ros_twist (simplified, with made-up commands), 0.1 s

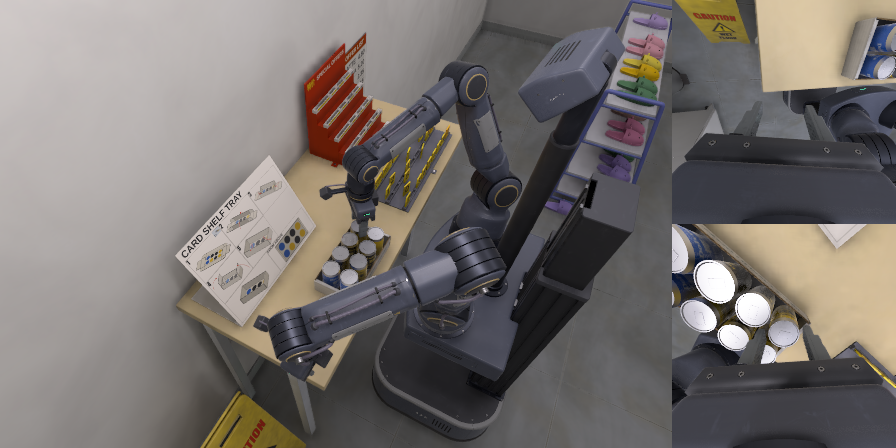R 346 91 915, 0 0 -100, 70 -71 0, 53. L 250 475 959, -1 -26 -97, -6 -96 26, 60. Base. Camera 35 755 1851, 31 -53 -79, -88 -48 -2

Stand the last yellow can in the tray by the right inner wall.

right_twist: {linear: {x: -0.035, y: -0.078, z: 0.132}, angular: {x: -0.01, y: 0.01, z: -0.17}}
right_gripper: {position: 0.080}
left_twist: {linear: {x: 0.000, y: 0.000, z: 0.000}, angular: {x: 0.00, y: 0.00, z: 0.00}}
left_gripper: {position: 0.060}
cmd_vel: {linear: {x: 0.000, y: 0.000}, angular: {z: 0.00}}
